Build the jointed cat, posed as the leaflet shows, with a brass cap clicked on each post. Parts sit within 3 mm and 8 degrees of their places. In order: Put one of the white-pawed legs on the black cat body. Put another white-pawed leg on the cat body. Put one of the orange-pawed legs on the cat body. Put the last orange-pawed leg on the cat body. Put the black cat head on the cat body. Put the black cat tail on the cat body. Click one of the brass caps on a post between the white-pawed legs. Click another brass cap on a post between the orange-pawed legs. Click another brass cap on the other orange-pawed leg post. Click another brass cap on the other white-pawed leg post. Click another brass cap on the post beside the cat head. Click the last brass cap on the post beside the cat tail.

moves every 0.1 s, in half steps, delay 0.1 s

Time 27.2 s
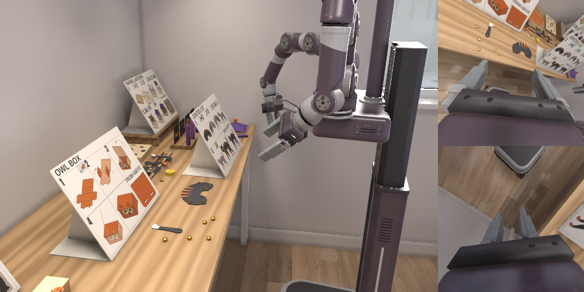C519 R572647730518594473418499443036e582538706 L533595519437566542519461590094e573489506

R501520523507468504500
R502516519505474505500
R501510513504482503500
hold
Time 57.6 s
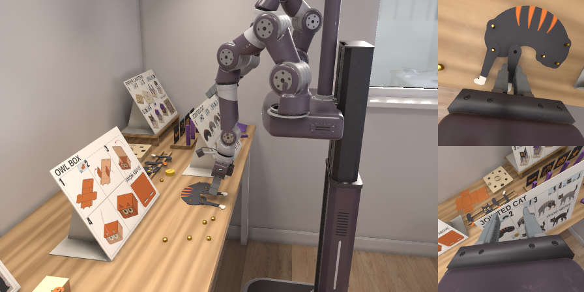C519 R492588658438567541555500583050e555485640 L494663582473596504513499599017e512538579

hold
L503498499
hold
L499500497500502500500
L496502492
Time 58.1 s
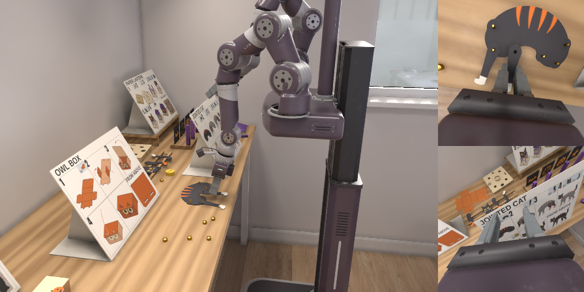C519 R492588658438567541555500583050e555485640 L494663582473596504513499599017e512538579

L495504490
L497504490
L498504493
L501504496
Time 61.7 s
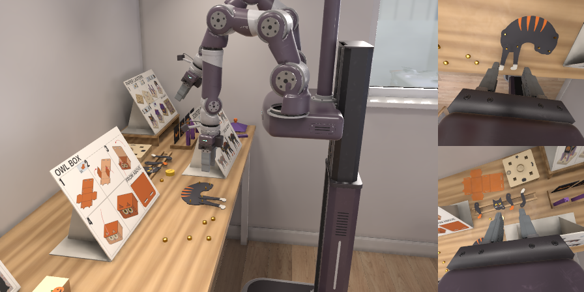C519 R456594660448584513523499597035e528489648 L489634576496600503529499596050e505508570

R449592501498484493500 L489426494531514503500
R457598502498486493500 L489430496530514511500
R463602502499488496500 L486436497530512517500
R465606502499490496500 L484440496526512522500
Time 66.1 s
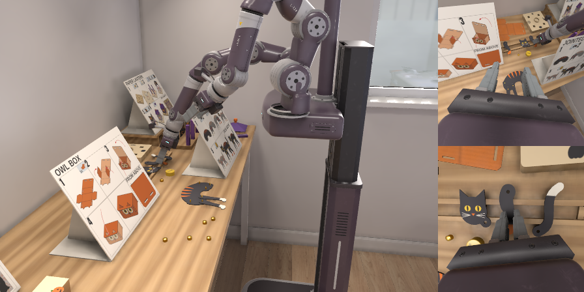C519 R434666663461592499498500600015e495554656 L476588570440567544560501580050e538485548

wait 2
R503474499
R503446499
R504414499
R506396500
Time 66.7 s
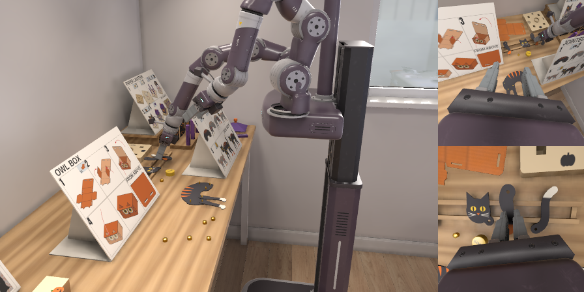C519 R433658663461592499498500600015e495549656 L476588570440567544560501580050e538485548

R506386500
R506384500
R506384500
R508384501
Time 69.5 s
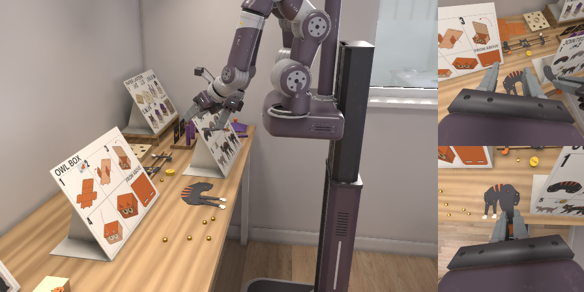C519 R499611605461592501498498600015e543490622 L477588570440567544560501580050e538485548

R499606472
R500608489
R503612499
R504612501
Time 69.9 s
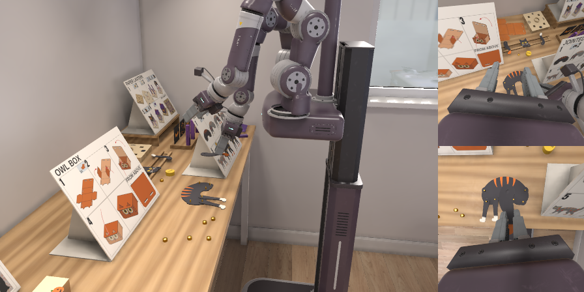C519 R499634600461592500498499600015e537510613 L477588570440567544560501580050e538485548

R502612501
R502608501
R502588501498500499500
R502560501
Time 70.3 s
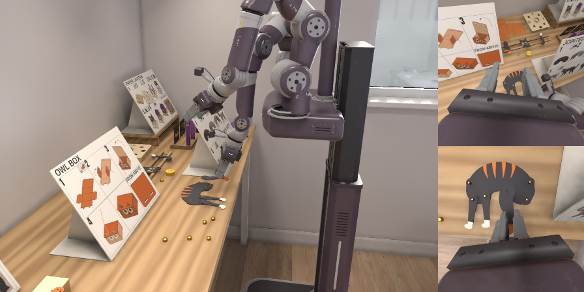C519 R499657600461592500498499600015e533533610 L477588570440567544560501580050e538485548

R502532501
hold
hold
hold
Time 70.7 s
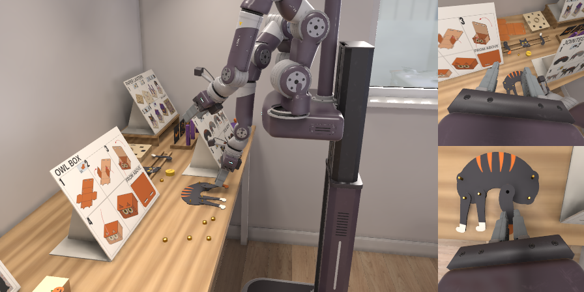C519 R499663600461592499498500600015e533542609 L476588570440567544560501580050e538485548

hold
hold
hold
R499500502
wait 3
R504502506
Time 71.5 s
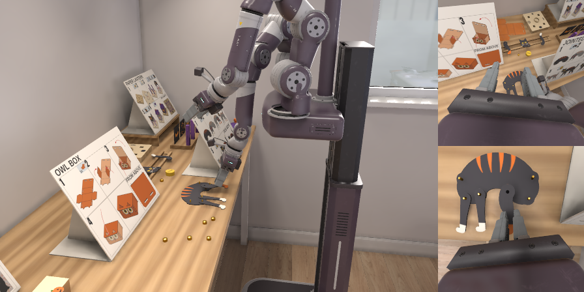C519 R499663600461592499498500600015e533542609 L476588570440567544560501580050e538485548

R507504509500502500500
R507504509
R504504508499502502500
R502504505
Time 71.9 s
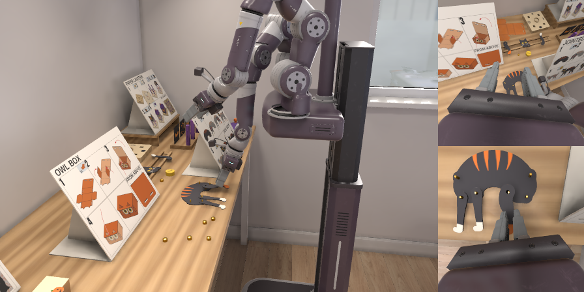C519 R500664601461592500499500600015e533542610 L477588570440567544560501580050e538485548

R501506503
R502506501
R502508501
R502506501
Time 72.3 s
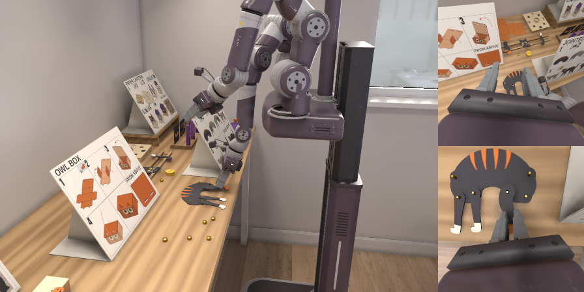C519 R500666601461592500500500600015e533544610 L477588570440567544560501580050e538485548

R500506500
R502506501
hold
R502500501
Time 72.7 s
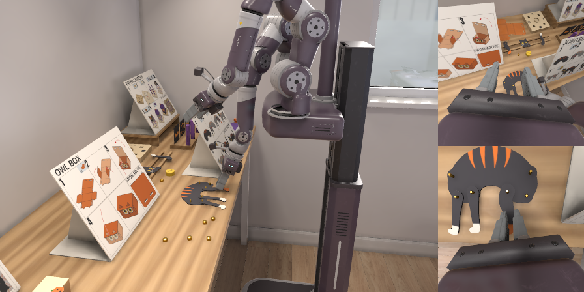C519 R500667601461592500500500600015e533546610 L476588570440567544560501580050e538485548

hold
hold
R499500502500500500510
R499500502500500500508
hold
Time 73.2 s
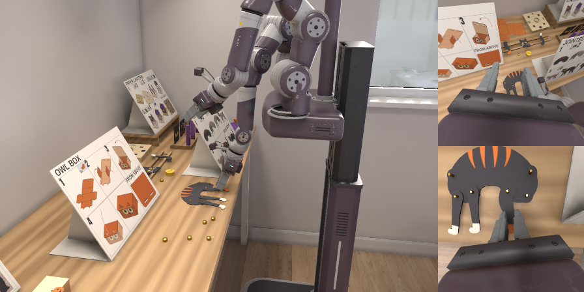C519 R500667601461592500499500600025e533546610 L477588570440567544560501580050e538485548

R502498501
R502488501
R502468501
R482456504501500503500
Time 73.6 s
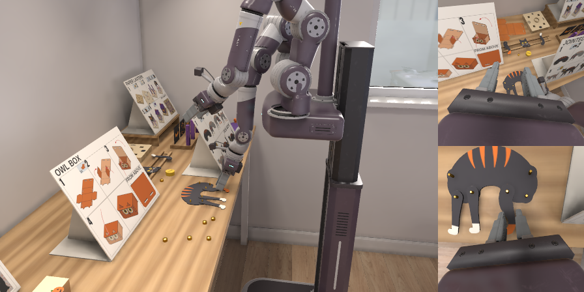C519 R500667601461592500499500600023e533545610 L476588570440567544560501580050e538485548

R444456508501500509500
R415466512499502515512
R400476513500502519500
R397484514500502519500
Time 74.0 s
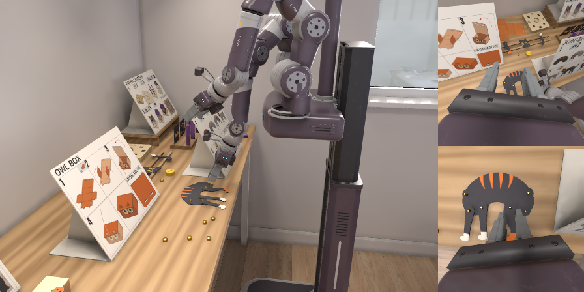C519 R490658602456590500500500600033e530539613 L477588570440567544560501580050e538485548

R397486514500500519500
R397486514501500520500
R397486514501502520500
R397488514499502521500
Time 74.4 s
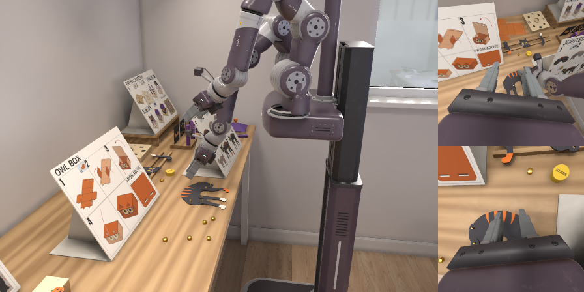C519 R465655605443582500500500600035e521544618 L476588570440567544560501580050e538485548

R397488514499500521500
R400492513500500519500
R402494514500502519500
R420502510500502517500
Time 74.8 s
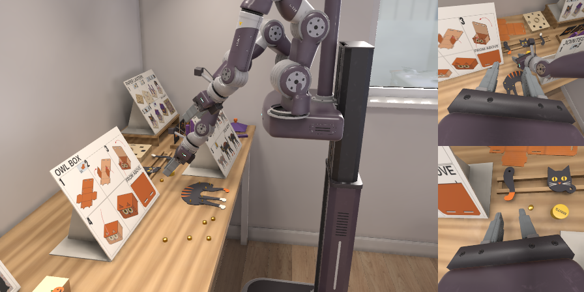C519 R446654608434575500500500600035e516550620 L476588570440567544560501580050e538485548

R449514505500500511500
R478518503500500506500
hold
R502500501
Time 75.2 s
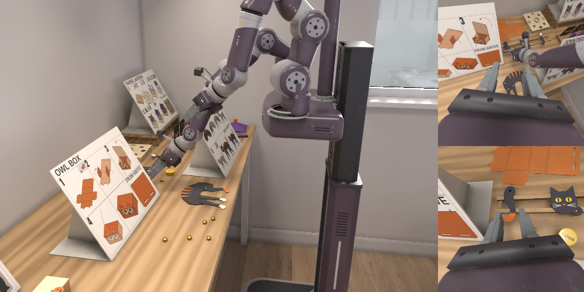C519 R433657609428570501501500600035e512558622 L476588570440567544560501580050e538485548

hold
hold
R478512503
R457524506
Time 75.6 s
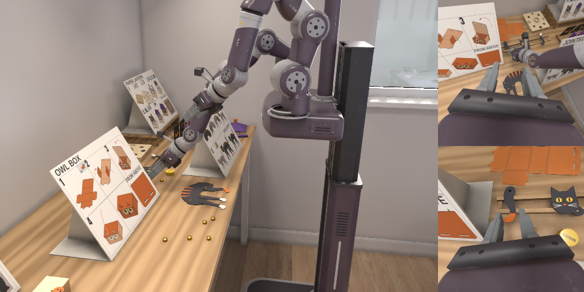C519 R433657609428569501501500600035e512559622 L476588570440567544560501580050e538485548

R457526506
R469518504
R484512503
R496508501500500500490
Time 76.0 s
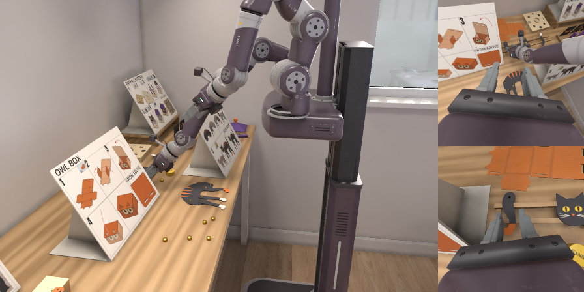C519 R425662610428570501501500600035e508567622 L476588570440567544560501580050e538485548

R502504501
R504504501
R500502500
R502504501
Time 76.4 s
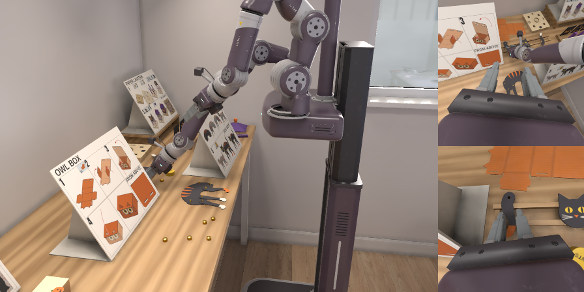C519 R424664610428570501502500600025e507569622 L476588570440567544560501580050e538485548

R502502501
R502502501
R502500501499500502475
hold
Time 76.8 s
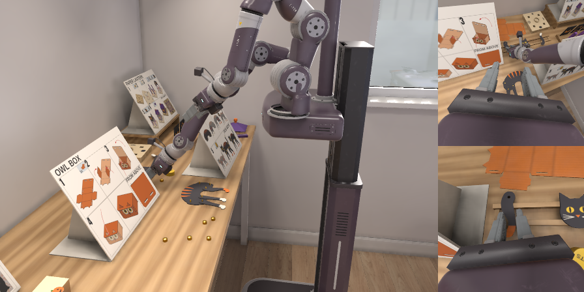C519 R424664610428570501502500600025e507569622 L477588570440567544560501580050e538485548

hold
hold
hold
hold
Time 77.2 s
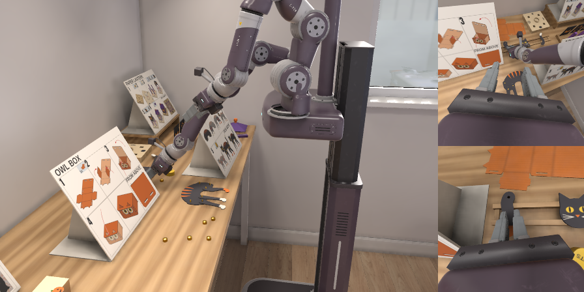C519 R424664610428569501502500600015e507570622 L476588570440567544560501580050e538485548

R502482501
R506460500
R520436499
R540422495
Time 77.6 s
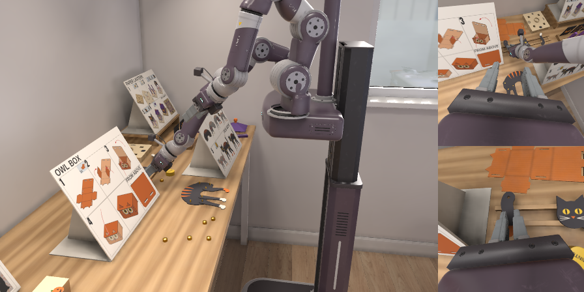C519 R425659610428569501501500600015e508566622 L476588570441567544560501580050e538485548

R553418494
R558422491
R558424491
R556428492
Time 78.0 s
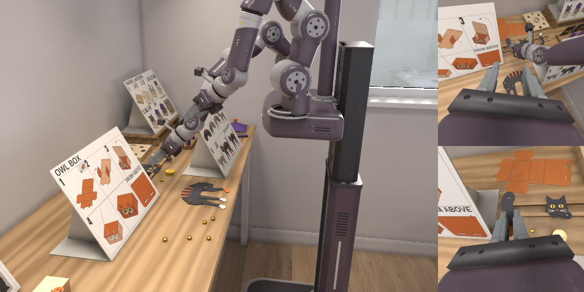C519 R436643608427569501501500600015e514548622 L477588570440567544560501580050e538485548

R544442495
R533460497
R517480500
hold
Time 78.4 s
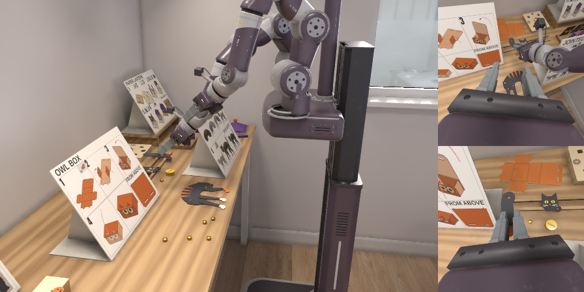C519 R444632607428569501501500600015e521534621 L476588570440567544560501580050e538485548

hold
R502498501
hold
hold
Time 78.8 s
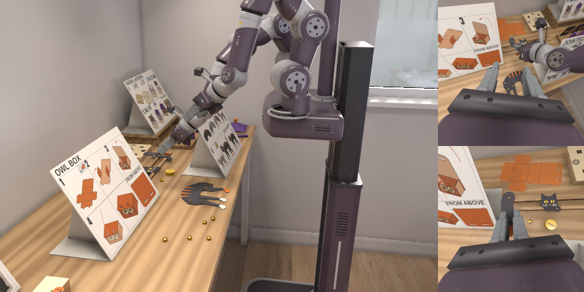C519 R444632607428569501501500600015e521534621 L476588570440567544560501580050e538485548

R502496501
R504496501
hold
hold
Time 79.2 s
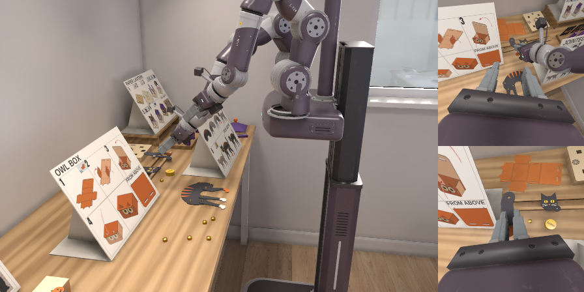C519 R444632607428569501501500600015e521533621 L476588570440567544560501580050e538485548

hold
B498503500
B491513500
B482526500
B475537500
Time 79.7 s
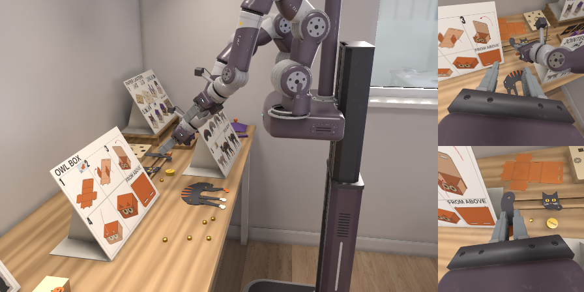C519 R445632604428569500501501600015e522533619 L477588568441568544560501580050e539485546

B470544500
B468546500
B470544500
B477535500
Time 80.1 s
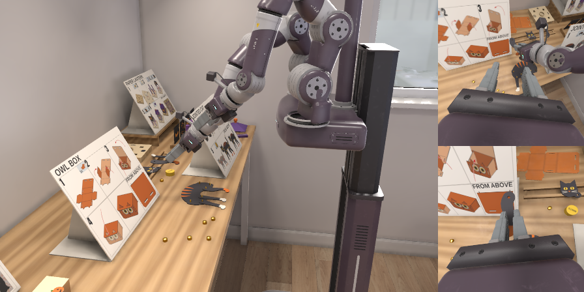C519 R455631582428569501501500600015e531533600 L488588545440567544560501580050e548485527

R497500509 B485523500
hold
hold
hold
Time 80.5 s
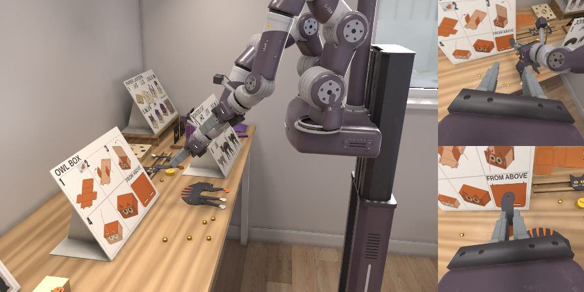C519 R459631573428569501502500600015e536533589 L492588536440567544560501580050e553485516

hold
L503500492502500501500
hold
hold
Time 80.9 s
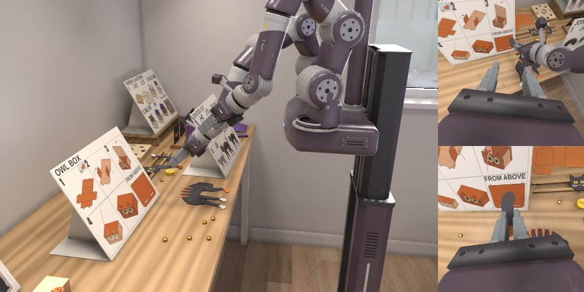C519 R459632574428569501501500600015e536533589 L491588537440567545560500580050e552485516

hold
hold
hold
R505500504502500501500
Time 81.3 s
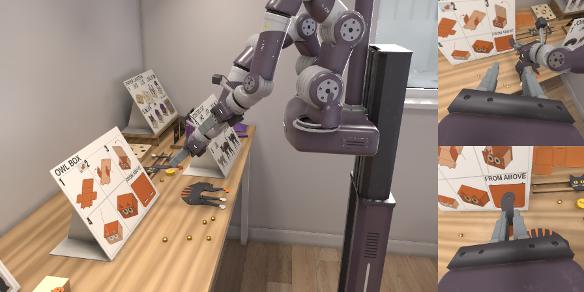C519 R459632574428569501501500600015e536533588 L491588537440567545560501580050e552486516

R518506515508500501500
R535516534515500501500
R553528553521496501500
R567538567525494501500
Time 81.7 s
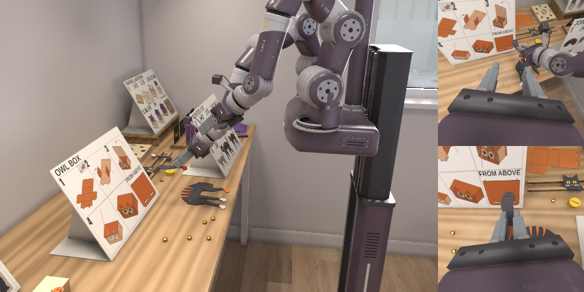C519 R463634579427569506501493600015e537533589 L491588537440567545560500580050e552486516

R574540571521492501500e514514520
R577542575515490499500e498512523 Le500500500
R576542572507486498500e484512533 Le502500501
R575542569501486496500e479518546 Le504500501
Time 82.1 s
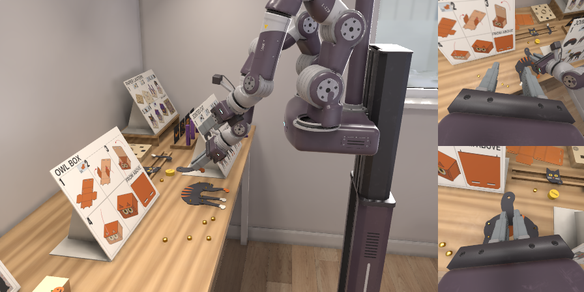C519 R479642593427568509493480598015e539536593 L491588537440567545560500580050e552485516

R578544568493486495500e475524563 Le504500501
R576544566484486496500e473534586
R575546563476486496500e485544614
R569546557474488497500e495554628
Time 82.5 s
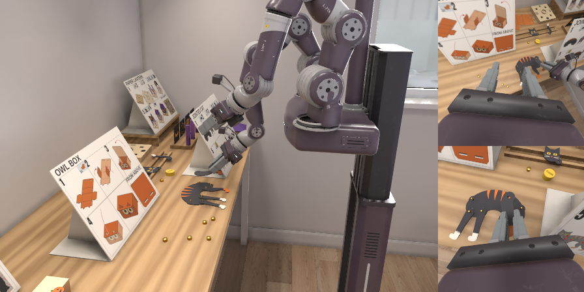C519 R495652607429570496483488598015e534541606 L491588537440567545560501580050e552486516

R547546536479492499500e495556596 Le496498499
R524542515489496500500e496550552
R508526503
hold
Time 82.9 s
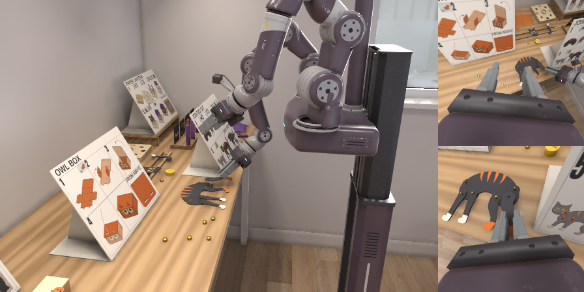C519 R503661614430569484478500598015e532552625 L491588538440567545560501580050e552486516

R500498500
hold
R502500501
R505502498
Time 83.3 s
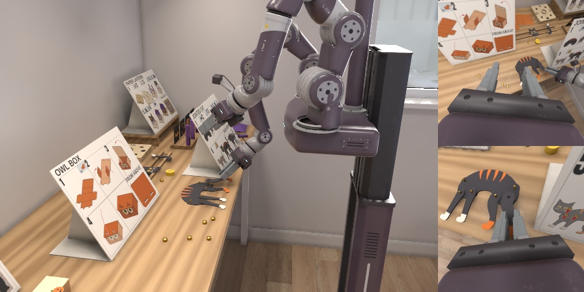C519 R503662613430570484478500598015e532553626 L491588537440567545560501580050e552486516

R506506496
R504508495
R503508497
R502506501
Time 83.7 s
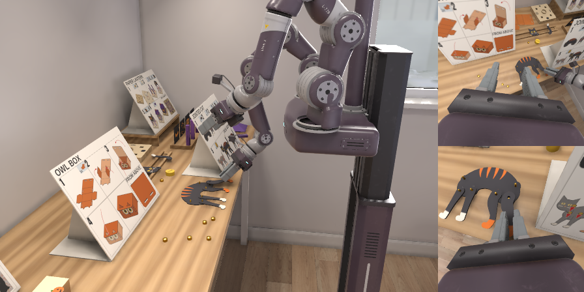C519 R504663613430570484478500598015e532554625 L491588537440567545560501580050e552486516

R502506501
R502506501
R502506501
R500506500
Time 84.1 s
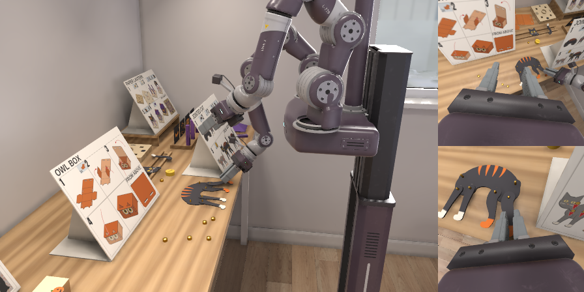C519 R504665613430569484478500598015e532556625 L491588537440567545560501580050e552486516

hold
hold
R503500499
hold
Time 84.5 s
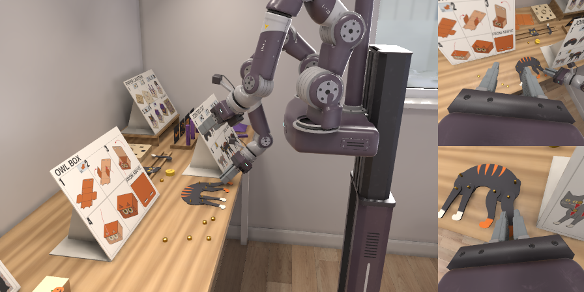C519 R504666613430570484478500598015e532557625 L491588537440567545560501580050e552486516

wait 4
R500500500
hold
hold
hold
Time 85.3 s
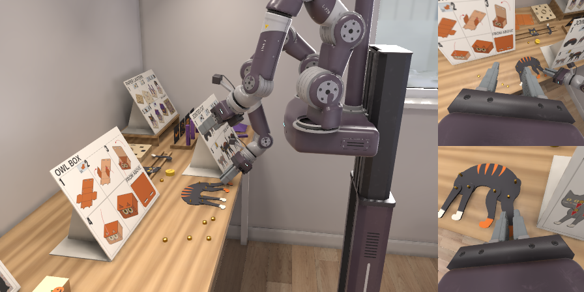C519 R504666613430569484478500598015e532558625 L491588537440567545560501580050e552486516

R500498500500500500510
R500498500500500500508
hold
hold
R500486500
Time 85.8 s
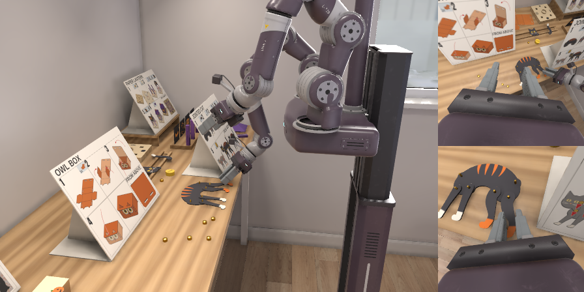C519 R503666613430569484478500598023e532557625 L491588537440567545560501580050e552486516

R498462499
R478450496508506496500
R445454493520514490500
R417464489524520487540
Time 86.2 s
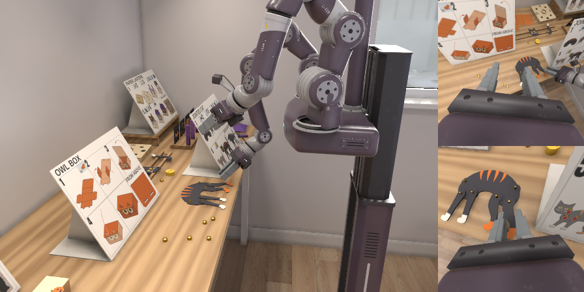C519 R501660613430571487480498598023e531550622 L491588538440567545560501580050e552486516

R404472484522526485540
R398478482514530484540
R395480479504530484518
R396482477493528485500
